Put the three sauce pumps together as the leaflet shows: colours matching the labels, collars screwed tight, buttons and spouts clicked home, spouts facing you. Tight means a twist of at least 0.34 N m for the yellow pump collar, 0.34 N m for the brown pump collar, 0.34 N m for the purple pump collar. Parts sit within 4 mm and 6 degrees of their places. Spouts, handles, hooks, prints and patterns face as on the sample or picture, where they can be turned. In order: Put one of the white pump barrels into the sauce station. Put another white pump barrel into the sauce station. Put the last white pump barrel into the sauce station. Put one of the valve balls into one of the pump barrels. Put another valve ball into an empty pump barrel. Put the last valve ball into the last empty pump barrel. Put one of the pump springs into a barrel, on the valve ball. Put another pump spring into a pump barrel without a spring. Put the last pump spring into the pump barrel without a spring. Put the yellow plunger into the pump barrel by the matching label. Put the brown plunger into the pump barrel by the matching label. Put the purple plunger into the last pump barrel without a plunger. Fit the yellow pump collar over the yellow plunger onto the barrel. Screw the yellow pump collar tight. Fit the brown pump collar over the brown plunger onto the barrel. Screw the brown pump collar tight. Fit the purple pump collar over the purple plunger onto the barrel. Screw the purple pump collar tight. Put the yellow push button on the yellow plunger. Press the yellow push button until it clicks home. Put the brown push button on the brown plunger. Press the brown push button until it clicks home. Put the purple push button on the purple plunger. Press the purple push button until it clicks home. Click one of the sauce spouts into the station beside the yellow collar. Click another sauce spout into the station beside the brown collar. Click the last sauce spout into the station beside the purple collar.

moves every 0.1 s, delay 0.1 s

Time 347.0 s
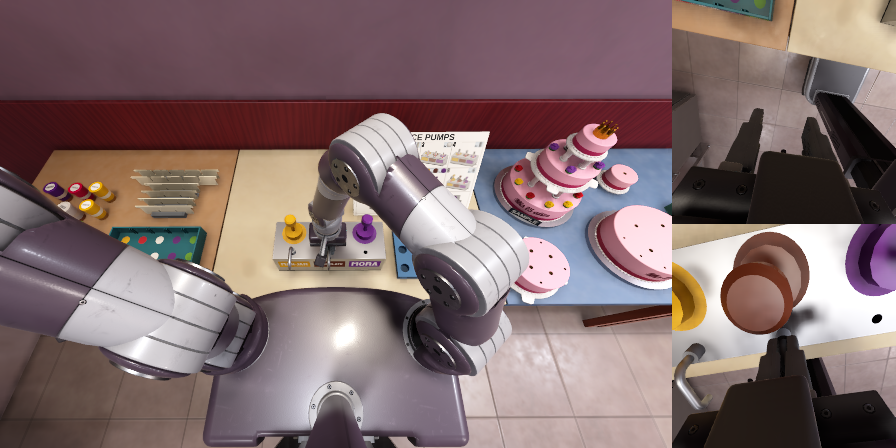C561 R492686330500600500600500500009e509565310 L393642287500600500600500499045e437534272 E500562

hold
R501504499
R501500499
R501498498
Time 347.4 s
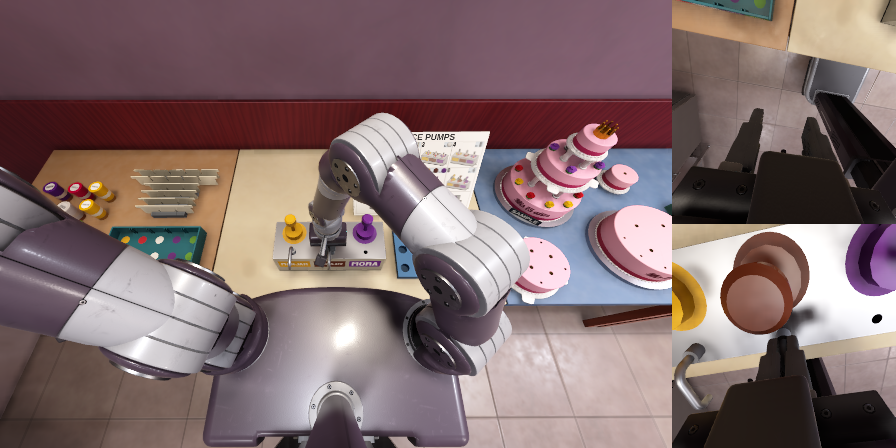C561 R492686329500600500600500500009e509564309 L393642287500600499600500499045e437534271 E500562

hold
hold
hold
R501499499
R501500499500500500514
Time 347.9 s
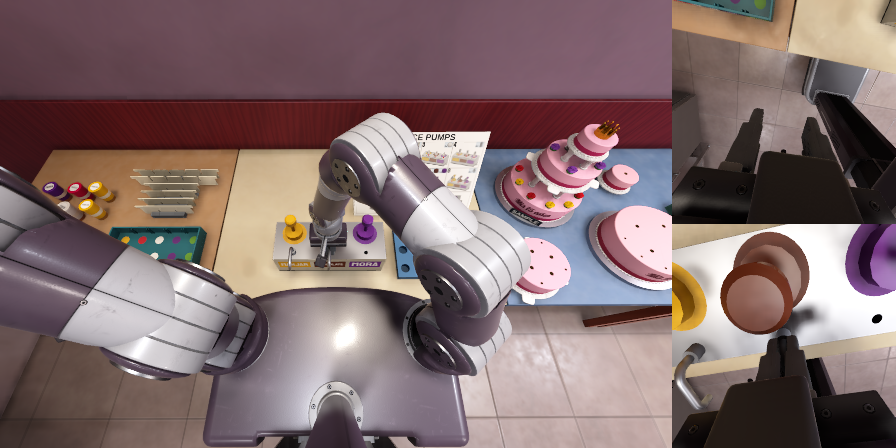C561 R492686329500600500600500500009e509564308 L393642287500600499600500499045e438534270 E500562

hold
hold
hold
R501498499
R501489499
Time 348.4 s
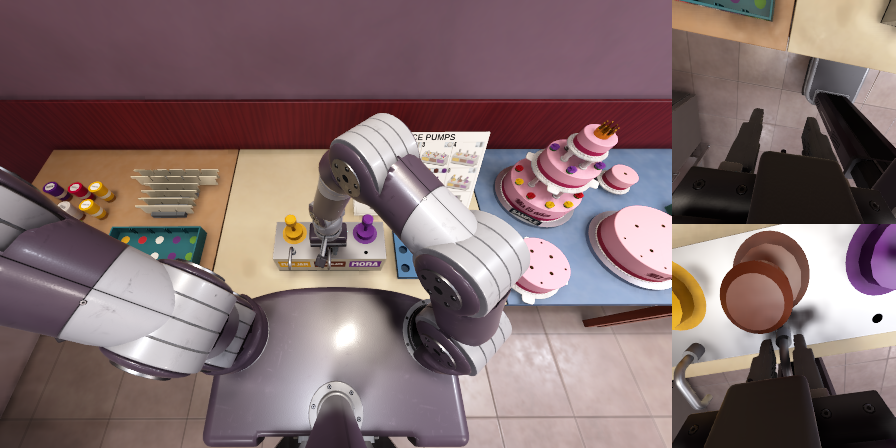C561 R492686329500600500600500500023e509564308 L393642287500600499600500499045e438534271 E500562

R501479500500500500503
R504477500500499500500
R510481500500498500500
R521489500500496500500
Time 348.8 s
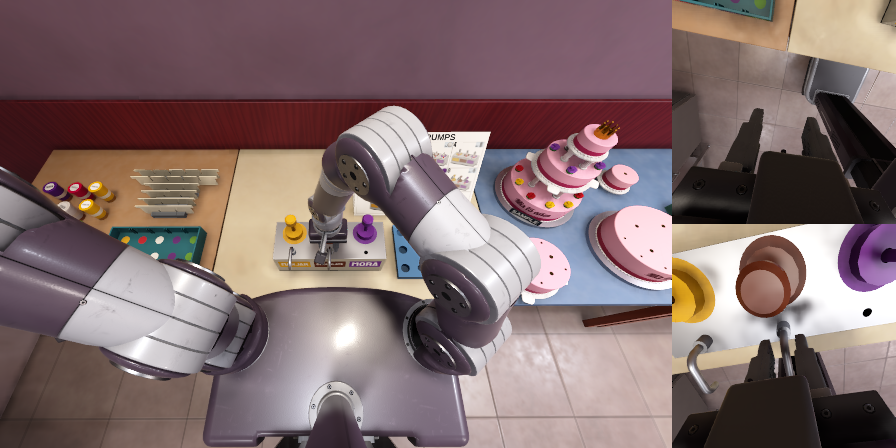C561 R493679329500600500600500501026e513558305 L394642287500600499600500499045e438534271 E500562

R530496501500493500500
R535501501500488500500
R537503501500483500500
R540504501500481500500
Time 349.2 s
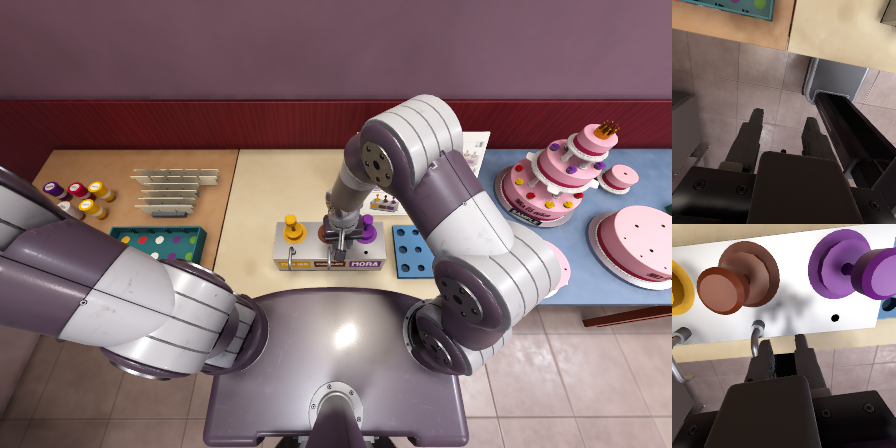C561 R505677329499600500599501514026e521555306 L393642287500600499600500499045e437534271 E500562

R544505501500481499500
R549506501500481499500
R552507502500481499500
R553508504500481500500
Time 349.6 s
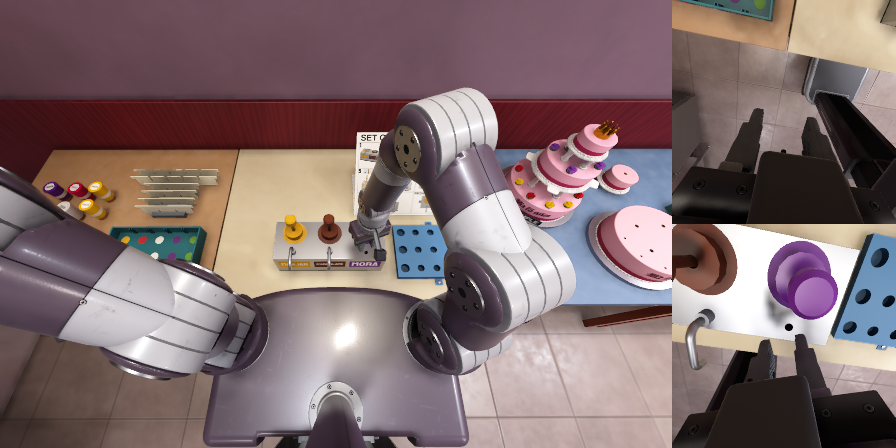C561 R524679330499600500591501540026e533556310 L393642287500600499600500499045e437534271 E500562

R554508505500481500500
R554507508500481499500
R553508509500481499500
R552508511500481499500
